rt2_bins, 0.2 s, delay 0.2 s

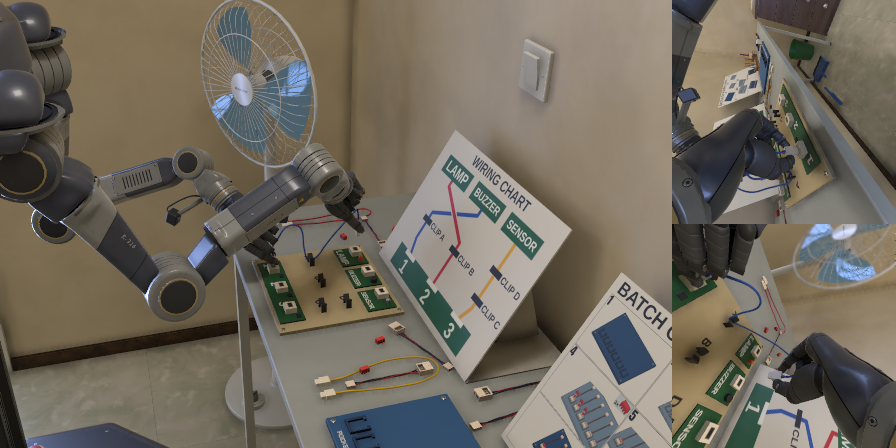R 627 -51 118, 58 -1 -81, 1 100 0, 3, tips 15 33 125, 16 58 126, 6 44 65, -10 42 58, -22 41 53. L 469 -5 45, 65 -4 -76, 0 100 -5, 3, tips 15 -33 124, 16 -59 126, 7 -45 65, -10 -43 58, -22 -41 52. Base. Camera 210 -1248 814, 26 84 -48, 96 -30 1

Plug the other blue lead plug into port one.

0 128 128 128 128 128 128 255 128 128 128 128 128 128 128 128 128 128 128 128 128 128 128 128 129 126 121 127 137 254 128 128 128 128 129 127 128 128 127 128 128 128 128 128 128 128 128 128
